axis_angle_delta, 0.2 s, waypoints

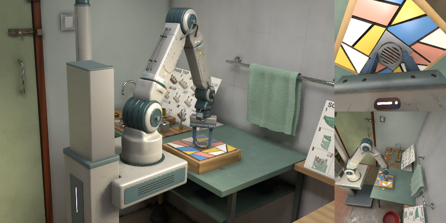R 457 71 76, 0 0 -100, -59 81 0, 56. Base. Camera -771 -1030 717, 65 70 -29, 74 -67 3

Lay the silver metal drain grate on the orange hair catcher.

position: 0.0 0.0 -0.5; rotation: -0.31 -0.30 0.90 0.3; gripper: 5.4
base: 0.0 0.0 0.0
